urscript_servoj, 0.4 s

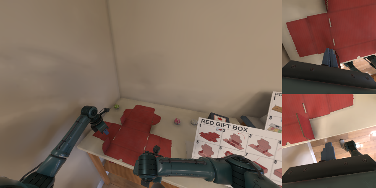R joints 50 14 -92 113 39 -97 107, 301 7 828, 20 -3 -98, -17 -99 0, 0. L joints 20 28 -7 95 40 -100 -23, 476 298 855, 15 -19 -97, -58 -81 7, 0. Torso joints 446. Base. Camera 118 14 1396, 84 13 -52, 15 -99 0
servoj([0.8797, 0.2492, -1.6121, 1.9662, 0.6730, -1.6916, 1.8608]) # right
rq_move(255) # right
servoj([0.3406, 0.4903, -0.1256, 1.6593, 0.7039, -1.7476, -0.4017]) # left
rq_move(255) # left
set_torso([0.446])
set_base([0.000, 0.000, 0.0000])

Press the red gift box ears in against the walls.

servoj([0.8733, 0.1866, -1.6084, 1.8848, 0.6680, -1.6782, 1.8464]) # right
servoj([0.5023, 0.5069, -0.3593, 1.5328, 0.6963, -1.6957, -0.7967]) # left
rq_move(120) # left
set_base([0.000, 0.000, 0.0001])
